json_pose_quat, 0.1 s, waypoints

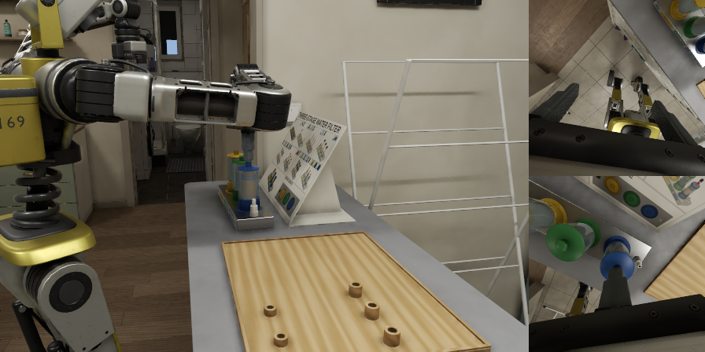R 466 -149 182, 0 -1 -100, 17 -99 1, 0. L 320 180 361, 0 0 -100, 0 -100 0, 110. Base. Camera -294 -958 414, 69 68 -25, 70 -71 0
{"right": {"position": [0.466, -0.149, 0.182], "rotation": [0.003, 0.996, 0.085, 0.001], "gripper": 0.000}, "left": {"position": [0.320, 0.180, 0.361], "rotation": [0.000, 1.000, 0.000, 0.000], "gripper": 0.110}, "base": [0.000, 0.000, 0.000]}

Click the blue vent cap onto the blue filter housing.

{"right": {"position": [0.466, -0.149, 0.171]}, "left": {"position": [0.321, 0.180, 0.361]}}
